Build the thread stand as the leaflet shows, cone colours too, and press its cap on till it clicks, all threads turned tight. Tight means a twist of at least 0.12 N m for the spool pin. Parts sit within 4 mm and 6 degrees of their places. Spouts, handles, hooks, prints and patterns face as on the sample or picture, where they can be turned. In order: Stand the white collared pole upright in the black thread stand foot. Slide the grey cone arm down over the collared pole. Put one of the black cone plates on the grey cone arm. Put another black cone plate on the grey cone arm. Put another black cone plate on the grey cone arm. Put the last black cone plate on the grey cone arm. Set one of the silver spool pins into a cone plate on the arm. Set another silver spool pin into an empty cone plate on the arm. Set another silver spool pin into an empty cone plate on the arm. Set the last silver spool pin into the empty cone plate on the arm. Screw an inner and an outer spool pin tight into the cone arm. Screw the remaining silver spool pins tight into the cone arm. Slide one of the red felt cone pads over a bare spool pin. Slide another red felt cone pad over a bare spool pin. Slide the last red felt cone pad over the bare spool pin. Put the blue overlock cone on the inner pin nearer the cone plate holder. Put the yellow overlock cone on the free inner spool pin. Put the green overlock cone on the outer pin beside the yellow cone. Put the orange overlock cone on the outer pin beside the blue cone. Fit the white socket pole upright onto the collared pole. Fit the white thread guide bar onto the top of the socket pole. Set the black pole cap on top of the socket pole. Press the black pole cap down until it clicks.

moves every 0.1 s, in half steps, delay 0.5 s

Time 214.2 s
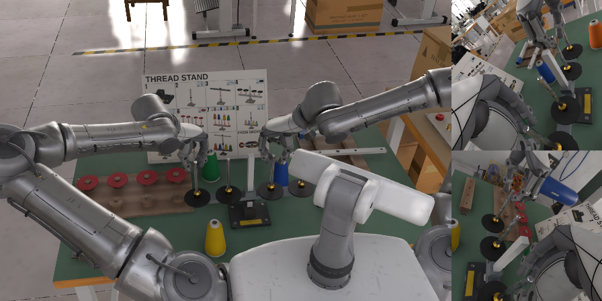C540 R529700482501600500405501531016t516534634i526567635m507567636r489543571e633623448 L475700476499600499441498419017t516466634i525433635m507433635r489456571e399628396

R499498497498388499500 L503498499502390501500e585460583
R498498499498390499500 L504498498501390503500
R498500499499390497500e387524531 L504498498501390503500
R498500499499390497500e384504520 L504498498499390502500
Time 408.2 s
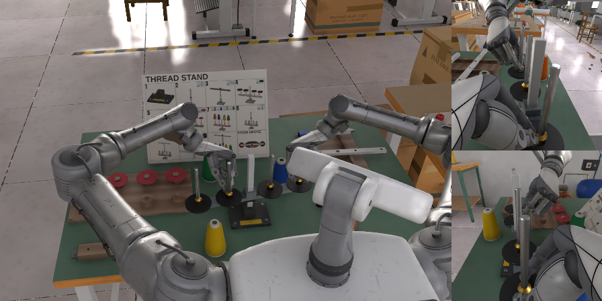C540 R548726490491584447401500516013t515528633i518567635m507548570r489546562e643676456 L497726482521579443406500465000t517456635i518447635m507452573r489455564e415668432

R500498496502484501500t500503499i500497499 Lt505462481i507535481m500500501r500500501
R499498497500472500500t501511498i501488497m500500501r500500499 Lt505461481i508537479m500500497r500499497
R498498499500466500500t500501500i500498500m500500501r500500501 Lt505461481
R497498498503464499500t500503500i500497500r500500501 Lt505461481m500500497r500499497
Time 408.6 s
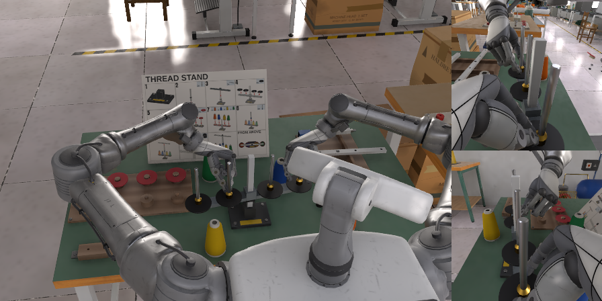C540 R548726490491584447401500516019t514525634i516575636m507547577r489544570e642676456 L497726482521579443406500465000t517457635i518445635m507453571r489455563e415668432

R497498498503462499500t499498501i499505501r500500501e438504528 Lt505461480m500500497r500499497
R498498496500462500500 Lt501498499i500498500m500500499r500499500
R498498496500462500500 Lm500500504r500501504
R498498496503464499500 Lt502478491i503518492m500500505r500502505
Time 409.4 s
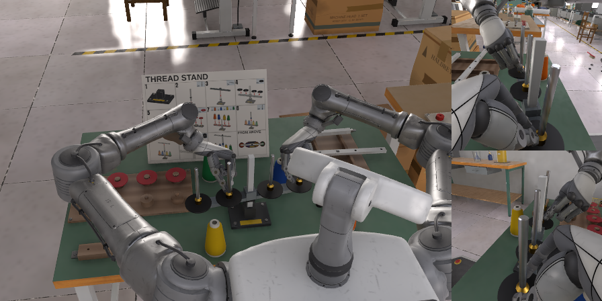C540 R548726490513585449403499475013t515529634i516571635m507547580r489544572e625678464 L497726481521579443406500465000t517457635i518445635m507453571r489454563e415669432

Lt500497499i499498500m500499499r500500499
Lm500500503r500501503
Lt502480492i503516493m500500506r500501505
Lt505462481i507535481m500500502r500500502
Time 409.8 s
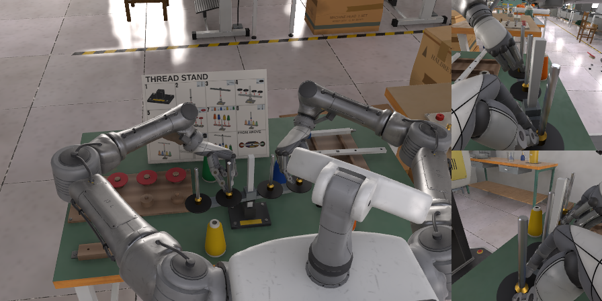C540 R548726490522585453410499456014t515529634i516572635m507547580r489544572e619679466 L497726481521579443406500465000t517456635i519447635m507453572r489455564e415669432

Rt501504500i500499500 Lt505461481i508537479m500500497r500499498
R502500497t501506500i500496500 Lt505462481m500500497
R502502497499502502500t501506500 Lt505462481m500500497r500499497
Rt500501500i500496500 Lt505462481m500500497r500499497
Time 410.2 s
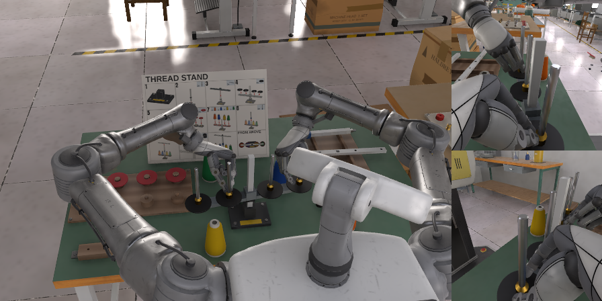C540 R548726490524585453411500455014t515529634i516572635m507547580r489544572e619678466 L497726481521579443406500465000t517457635i518444635m507453572r489455564e415669432

R502500497502502501500t500500499i500496500 Lt505461481
R502498497502504501500i500496500 Lt505461480m500499498
R501498498500504500500i500496500 Lt505461480
Rt500502500i500498500 Lt501498499i500498500m500500503r500501503
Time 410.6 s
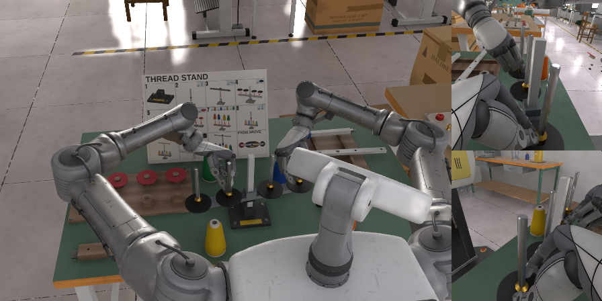C540 R548727490523585453411500455010t515532635i516569635m507547580r489544572e619679466 L497726481521579443406500465000t517456635i518447635m507453572r489455563e415669432

R502498497500502500500t501515496i502486495m500500498r500500498 Lt505461480i507535479m500501502r500501502
R502498497500504500500t503528490i505475489m500500496r500500497e497496501 Lt503477491i504519492m500501503r500501502
R502498497500504500500t504535485i506468483r500500497 Lt505461481i507536479m500500499r500500499
Rt504534485i506470484m500500497r500500497 Lt505461481
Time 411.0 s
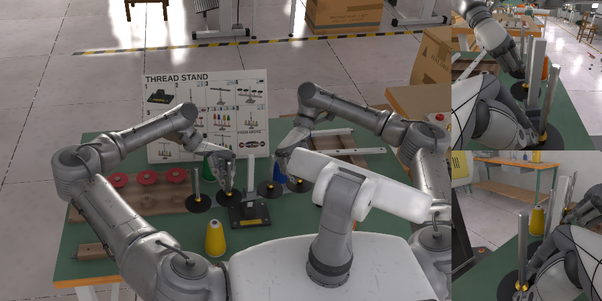C540 R548727490522585453409500458008t515532634i517565636m507547580r489544572e620679466 L497726481521579443406500465000t517456635i518447635m507452568r489454561e415669432

R502496497502504501500t504534486i507469484m500500497r500500497 Lt501497499i500498500m500500502r500500502
R502496497502508501500t504533486i506469484m500500497r500500497 Lm500501506r500501505
R504498498500516500500t504534485m500500497r500500497 Lt502481493i502515494m500501507r500501506
R506498499499528502500t504534485m500500497r500501497 Lt505462481i507535481m500500501r500500501
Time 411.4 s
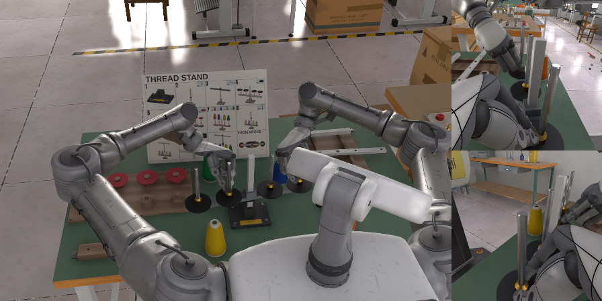C540 R548727490521585452409500460005t516534634i517563635m507547577r489544569e620678466 L497726481521579443406500465000t517457635i518447635m507453571r489455563e415668432

R506498499499538502500t504534485m500500497r500501497 Lt505461481i508537479m500500497r500500497
R507496497500544500500t504534485m500500497r500501497 Lt505461481
R507496497500540500500t504534485m500500497e551494478 Lt505461481m500500497r500499497
R504498498501524503500t504534485m500501497r500501498 Lt505461480m500500497r500499497
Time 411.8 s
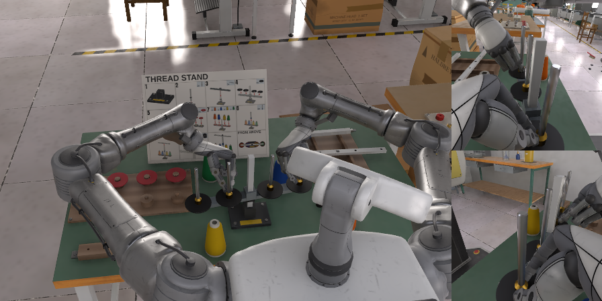C540 R548727490519585452407500464005t516534634i517563635m507547574r489544566e623678465 L497726482521579443406500465000t517457635i518444635m507453574r489455566e415668432

Rt504534485 Lt505461480m500500497r500499497
R500498496500502500500t504533485r499502499 Lt505461480m500499497
Rt504533485 Lt505461480r500499498
Rt504533486 Lt505461480
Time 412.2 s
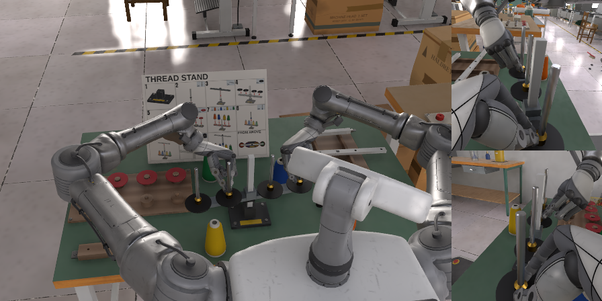C540 R549727491505585448400500491004t516534634i517563635m507548570r489545562e634677460 L497726482521579443406500465000t517456635i518447635m507453573r489456564e415668432

R500498496500504500500t504533486 Lt505461480m500499499
R501498494500516500500t504533486 Lt505461480
R503498495502526501500t504534485 Lt505461480
R503498495502528501500t504534486i506470485 Lt505461480
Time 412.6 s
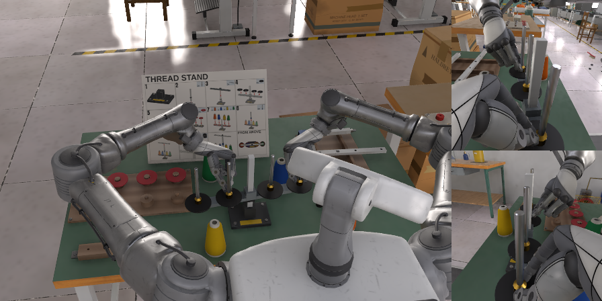C540 R549727491501585448400499498004t516535634i517562635m507549568r489547560e636677460 L497726482521579443406500465000t517456635i518447635m507453569r489454561e415668432

R501498494500524500500t504534486 Lt505461480
R500498493500514500500t504534485 Lt505461480
Rt504534485i506472485 Lt505461480
Rt504534485 Lt505461480
